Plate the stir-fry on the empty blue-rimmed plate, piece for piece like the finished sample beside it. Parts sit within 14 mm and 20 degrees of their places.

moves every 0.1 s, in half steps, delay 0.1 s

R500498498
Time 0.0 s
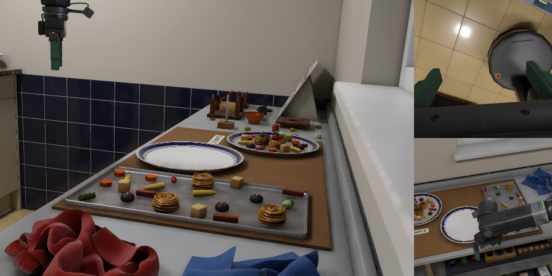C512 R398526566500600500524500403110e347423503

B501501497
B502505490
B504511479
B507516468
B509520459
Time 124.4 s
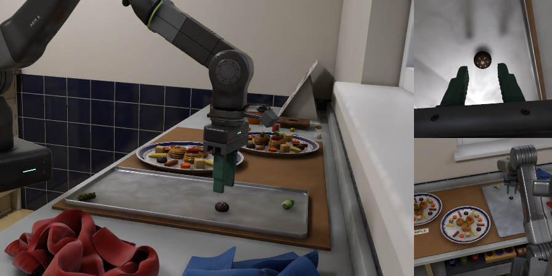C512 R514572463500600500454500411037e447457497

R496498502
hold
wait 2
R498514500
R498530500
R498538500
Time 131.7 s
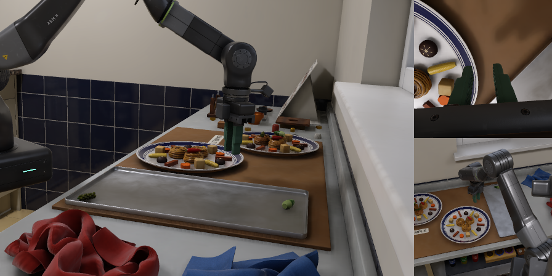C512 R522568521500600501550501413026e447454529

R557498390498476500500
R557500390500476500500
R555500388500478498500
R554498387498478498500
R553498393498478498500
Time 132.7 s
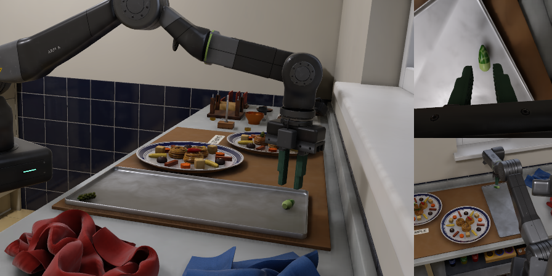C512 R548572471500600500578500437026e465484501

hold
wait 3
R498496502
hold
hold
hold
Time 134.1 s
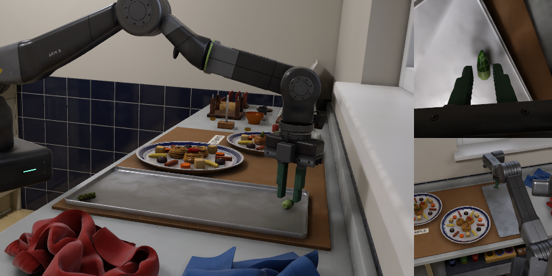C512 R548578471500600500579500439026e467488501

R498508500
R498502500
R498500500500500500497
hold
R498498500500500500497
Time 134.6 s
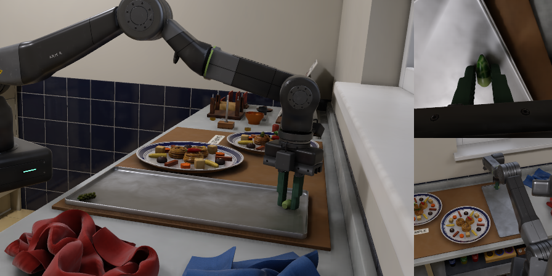C512 R548582471500600500579500439020e467489501

hold
R496498500500500498497
hold
R496498500500500500500
R498498500500500500496
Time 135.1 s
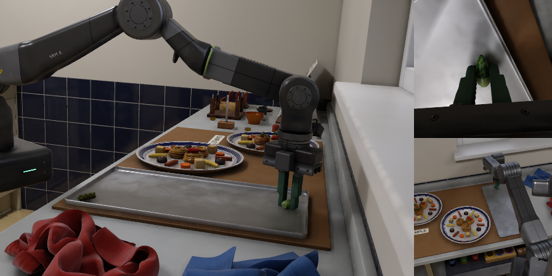C512 R548582471501600500579500439016e467489501

R498498500500500500509
R498496500
R498478502500498500500
R495456505500492500500
R483438528500478500500
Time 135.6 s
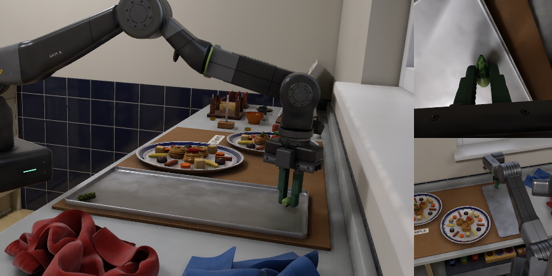C512 R548580471500600500580500440017e467488501

R467434557500462500500
R454446585500454500500
R444466602500450500500
R439484612500450500500
R438494614500450500500
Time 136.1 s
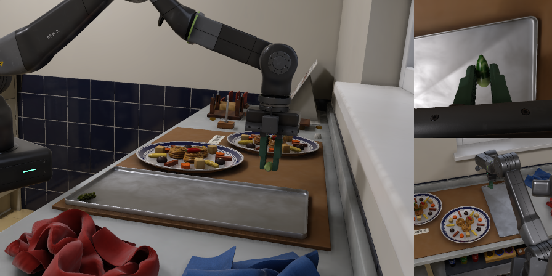C512 R538567491500600500597499474017e458469511

R438498614500448500500
R438498614500448502500
R438496614502450502500
R439498612502450500500
R439498612500450500500
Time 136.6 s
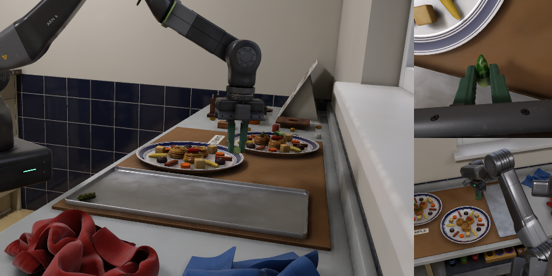C512 R522567522500600500598500521017e447455527

R438498614500450500500
R438498614502450500500
R439498610502450500500
R446508598500454500500
R458518580500462500500
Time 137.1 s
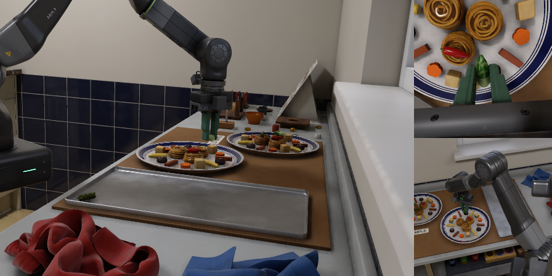C512 R506567552500600500577500564017e437448542

R475530545502476500500
R490534515502490500500
R498528498
R500518498500500500510
R498508498
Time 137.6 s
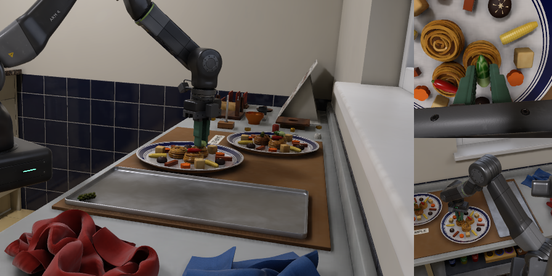C512 R501575561500600500567500575017e436450549

hold
hold
R498498500
hold
hold
hold
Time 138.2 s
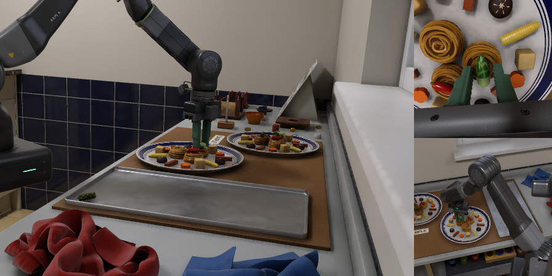C512 R501576561500600500567500575027e437451549

hold
hold
R498500498
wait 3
R498476498
R495458493500502500515
R476456465500504500500
R456466432500508500500
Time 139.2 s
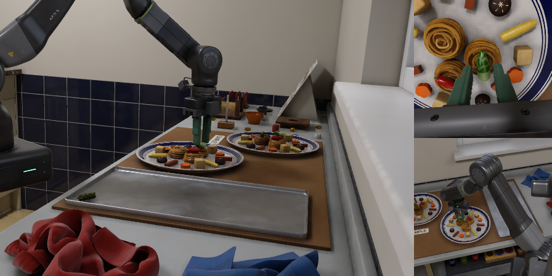C512 R501571560500600500567500574027e435448548

R443480407500510500500
R436494396500512500500
R432500391500512500500
R432498391500512500500
R432498393498510500500
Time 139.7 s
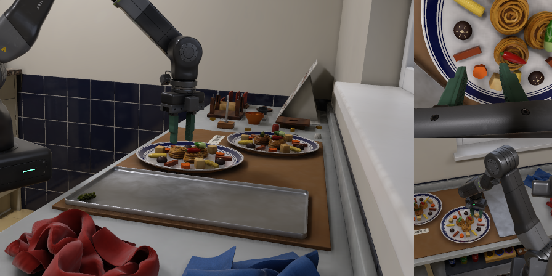C512 R486567536500600501574500568042e426438535

R432500393498510500500
R432500391500512500500
R432498391500512502500
R432498391498512502500
R432498391498510500500
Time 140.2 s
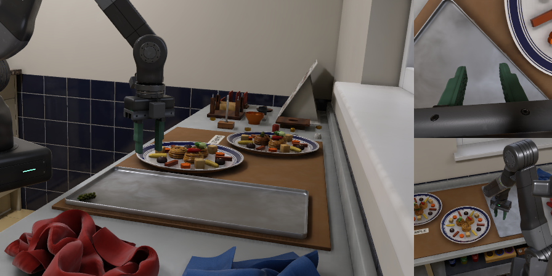C512 R468567507500600501581499559042e418432520

R432498391498510500500
R434500392498512500500
R438502396498512500500
R441506406500510502500
R458518433500508502500
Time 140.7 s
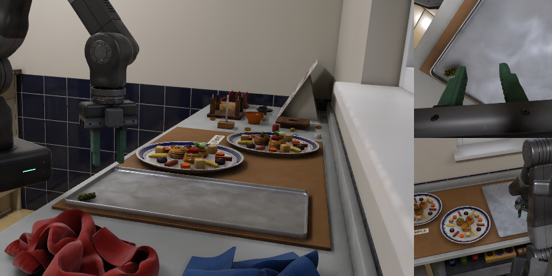C512 R452567481501600500586499551042e412429505

R477528459
R490520483498502500500
R496506496
hold
hold
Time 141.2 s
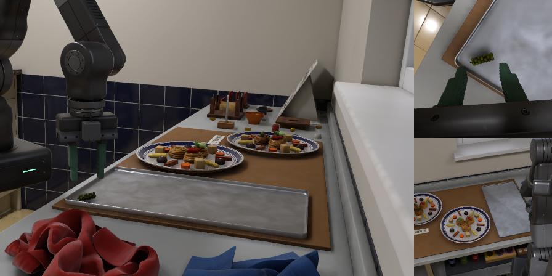C512 R444572468500600500588500547042e413431498

hold
hold
hold
R500500502
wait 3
R498514502
R498530502
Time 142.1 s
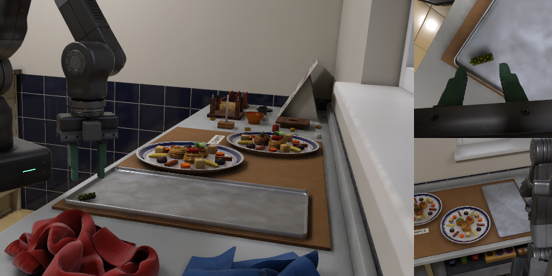C512 R445572468500600500588500547042e414431498

R500538502
R500538500498500500497
R498530500498500500496
R498520502500500500500
R498510502
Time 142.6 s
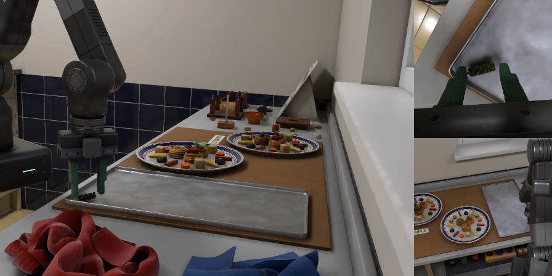C512 R445581468500600500588500547042e422436495

R498506500500500500497
hold
hold
hold
hold
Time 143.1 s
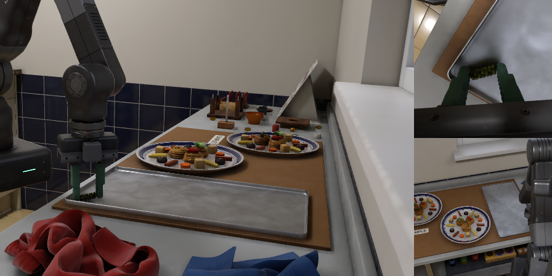C512 R445582468500600500588500547036e423437495

R500500500500500500497
R500500500500500500496
R498500500500500500509
R498500502500500500497
R498490502500502500500
R498472502500506500500
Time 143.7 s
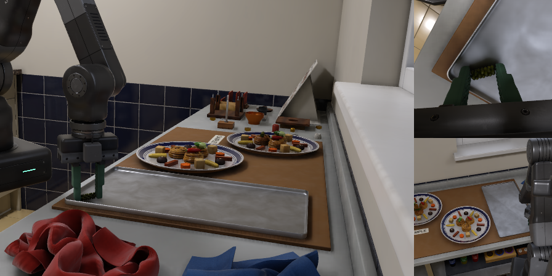C512 R445582468500600500588500547033e424437495

R505452513500520500509
R514436534500544500500
R525440559500562500497
R535456583500570500500
R543474596500572500500
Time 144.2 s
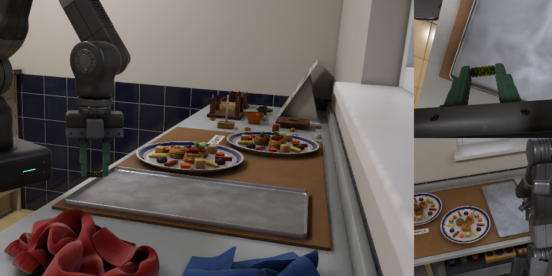C512 R447571473500600500597500525031e413430503

R545486600500574500500
R545494596502572498500
R527498562502546498497
R508500521
R498500500502502500497
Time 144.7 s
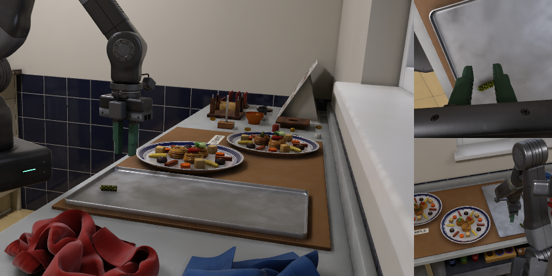C512 R459566499500600499592500460025e413429516

R498500498
R500500500500500500497
hold
R498500500500500500497
hold
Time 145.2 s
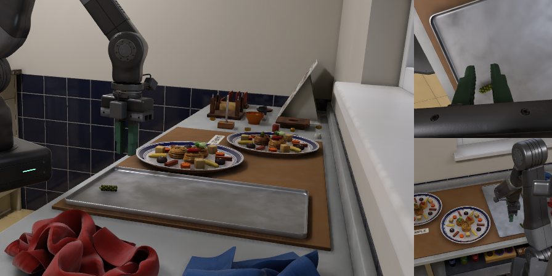C512 R459566499500600500591500459019e413429516

R498498500500500500497
hold
R500498500500500500497
hold
R498500500500500500497
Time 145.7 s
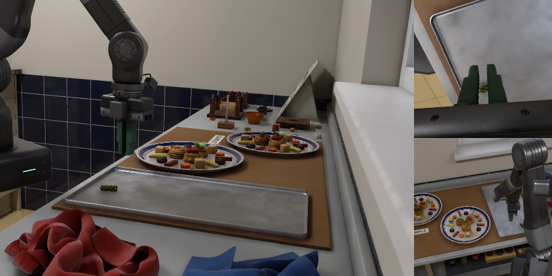C512 R459566499500600500591500459010e413429516

hold
R498500500500500500540
R493504487500492500500
R488508468500478498500
R480514449500464498500
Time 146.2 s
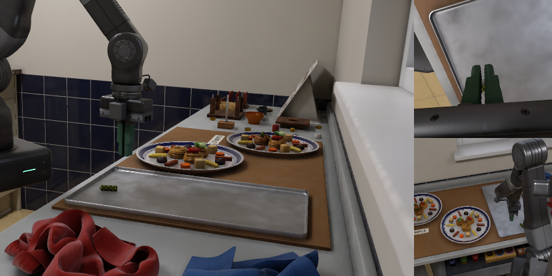C512 R458567497499600500593500463004e414429516

R471520434500454500500
R473520436500456500500
R480514451500464500500
R489508473500478500500
R495502489
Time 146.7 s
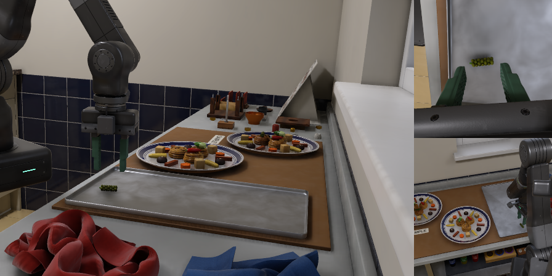C512 R453571483500600501600500496044e416431507

hold
hold
R498514502498500500500
R500530502
R500538502
R498538502
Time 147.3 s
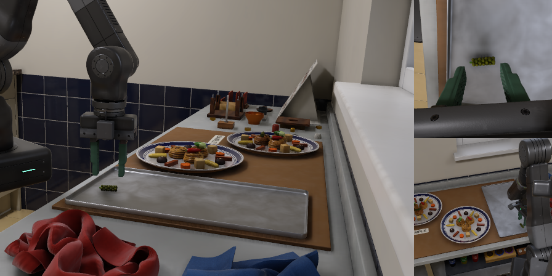C512 R452575482500600500600500500044e420433506

R498530502
R498520500500500498489
R498510500
R498506500
hold
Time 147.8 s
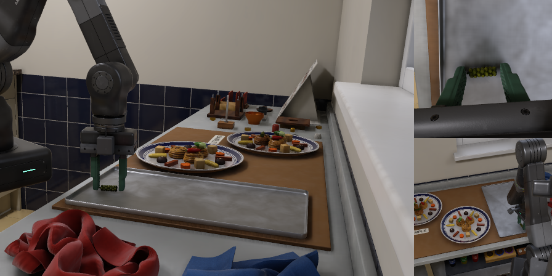C512 R452582482500600500600500500044e426437505

hold
hold
R498500500500500500497
R498500500500500500496
hold
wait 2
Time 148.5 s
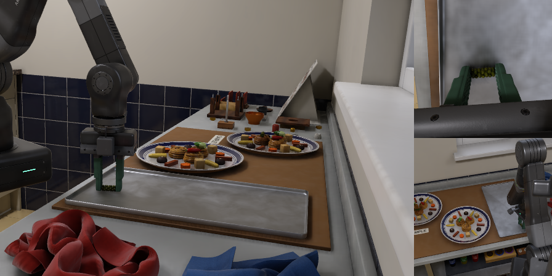C512 R452582482500600500600500500031e427437505

hold
R498496500
R498480500500504500500
R501460506500510500500
R509442525500528500500
R520434551500548500500
R535446581500562500500
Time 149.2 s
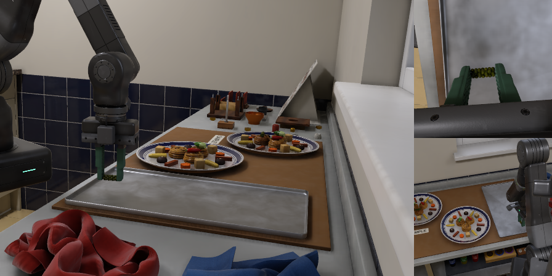C512 R453575484500600500599500489031e420433507

R544466602500568500500
R549482611500570500500
R549492613502570500500
R549498613502570498500
R551500613502572498500
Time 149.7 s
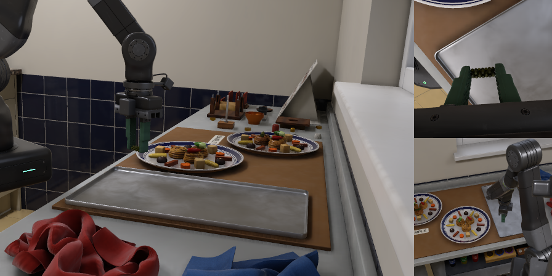C512 R465566511500600499575500434031e415430522

R551500613502572500500
R549502613502570500500
R549502613502570500500
R549502611502570498500
R543514596502562498500
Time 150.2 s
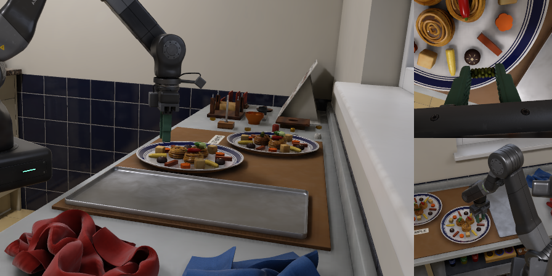C512 R477566538500600499525499403031e421435537

R532528574502552500500
R517534540502534500500
R507532513500516498500
R500526500500506498500
R498518498502502500515
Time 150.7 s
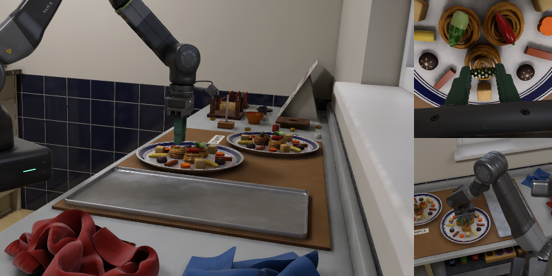C512 R486573558500600499479499402031e428443547

hold
hold
R498498500
hold
hold
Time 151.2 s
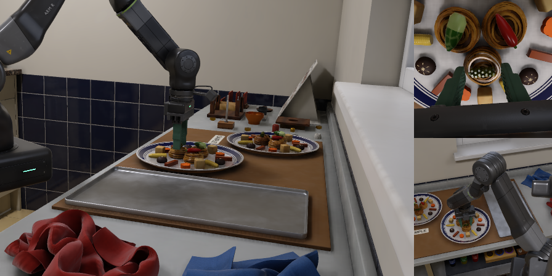C512 R486575558500600500478500403046e430444548

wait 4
R498498498
hold
hold
hold
R498478498
R496450498500500500540
R496420500500500500540
R494396501500500500540
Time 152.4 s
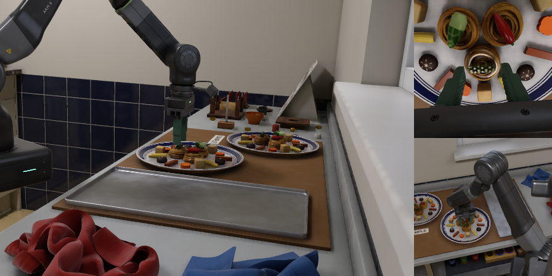C512 R486570557500600500478500403046e427441546

R490380503500500498540
R477378503498500500528
R450400510
R428428516500500500500
R428462514
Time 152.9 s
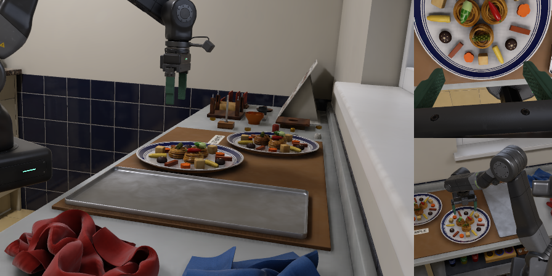C512 R481541559500600500478500403110e408429539

R443488509
R467502506
hold
hold
hold
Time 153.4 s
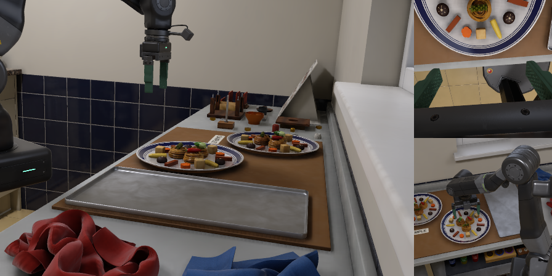C512 R468537561501600500477500403110e397425536

hold
hold
hold
hold
hold
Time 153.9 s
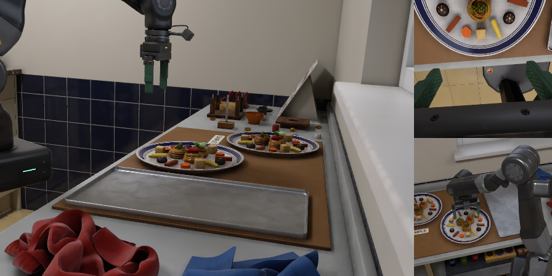C512 R468537561500600500478500403110e397425536

hold
hold
hold
hold
hold
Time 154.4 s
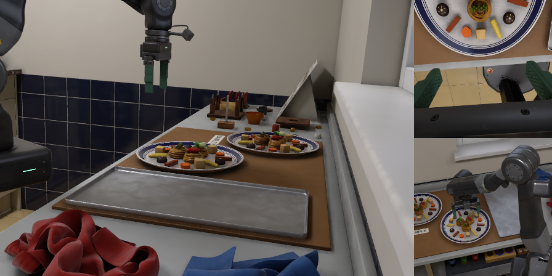C512 R468537561500600500478500403110e397425536

done
